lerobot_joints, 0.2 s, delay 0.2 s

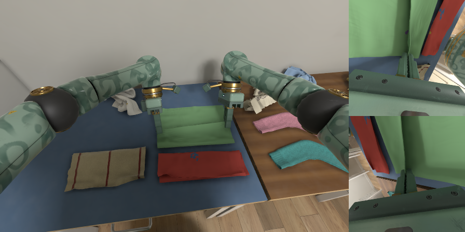R joints 81 17 -82 45 149 -143 -9, 513 -195 807, -60 1 -80, 80 7 -60, 2. L joints 82 7 -87 48 149 -125 2, 487 55 808, -59 -14 -79, -79 -8 61, 2. Torso joints 264. Base. Head 0 52. Camera 173 0 1292, 62 0 -79, 0 -100 0
{"right_j1.pos": 80.7, "right_j2.pos": 17.0, "right_j3.pos": -81.7, "right_j4.pos": 44.9, "right_j5.pos": 148.9, "right_j6.pos": -142.5, "right_j7.pos": -8.7, "right_grip.pos": 2, "left_j1.pos": 81.5, "left_j2.pos": 6.9, "left_j3.pos": -86.7, "left_j4.pos": 48.0, "left_j5.pos": 149.1, "left_j6.pos": -124.7, "left_j7.pos": 2.4, "left_grip.pos": 2, "t1.pos": 264.1, "forward.pos": 0.0, "left.pos": 0.0, "turn_left.pos": 0.0, "pan.pos": 0.1, "tilt.pos": 52.0}

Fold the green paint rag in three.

{"right_j1.pos": 80.7, "right_j2.pos": 17.2, "right_j3.pos": -81.8, "right_j4.pos": 45.2, "right_j5.pos": 149.1, "right_j6.pos": -142.6, "right_j7.pos": -8.5, "right_grip.pos": 13, "left_j1.pos": 81.5, "left_j2.pos": 6.9, "left_j3.pos": -86.6, "left_j4.pos": 47.8, "left_j5.pos": 149.2, "left_j6.pos": -124.7, "left_j7.pos": 2.3, "left_grip.pos": 13, "t1.pos": 264.1, "forward.pos": 0.0, "left.pos": 0.0, "turn_left.pos": 0.0, "pan.pos": 0.1, "tilt.pos": 52.0}
